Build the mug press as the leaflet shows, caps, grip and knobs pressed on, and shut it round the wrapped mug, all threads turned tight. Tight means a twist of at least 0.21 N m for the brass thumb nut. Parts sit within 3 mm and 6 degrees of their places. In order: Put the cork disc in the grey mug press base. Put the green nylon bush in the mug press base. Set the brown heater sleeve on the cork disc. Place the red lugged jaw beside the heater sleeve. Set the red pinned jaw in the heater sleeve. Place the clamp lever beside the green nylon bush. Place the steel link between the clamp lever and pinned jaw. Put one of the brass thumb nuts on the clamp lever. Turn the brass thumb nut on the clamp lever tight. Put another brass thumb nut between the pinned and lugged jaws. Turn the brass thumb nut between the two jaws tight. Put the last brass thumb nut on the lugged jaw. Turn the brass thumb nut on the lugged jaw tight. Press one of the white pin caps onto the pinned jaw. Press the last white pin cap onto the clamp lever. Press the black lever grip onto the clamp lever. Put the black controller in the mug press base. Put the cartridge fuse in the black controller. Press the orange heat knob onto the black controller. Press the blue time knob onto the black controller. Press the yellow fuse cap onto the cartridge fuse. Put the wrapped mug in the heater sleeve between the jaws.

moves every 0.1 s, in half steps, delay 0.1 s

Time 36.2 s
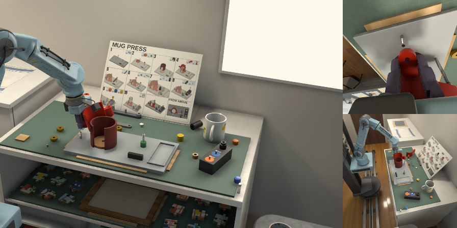C527 R428701612516599498530497595026e380607559

R495484503505500520500
R497484502504500519500
R497484502504500519500
R498484501505500518500
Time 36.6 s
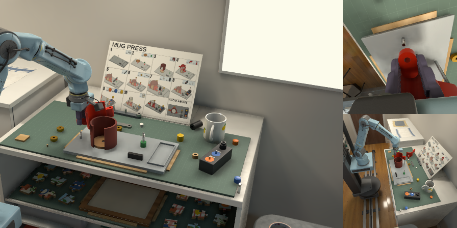C527 R427697612499600501531500595026e384608557

R498486501504500516500
R498486501502500512500
R498492501502498508500
hold
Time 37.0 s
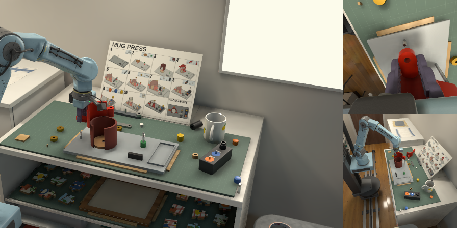C527 R427695612489599503531501595026e386608556

hold
hold
R500504500499498498500
R501508497
R501510497499498498500
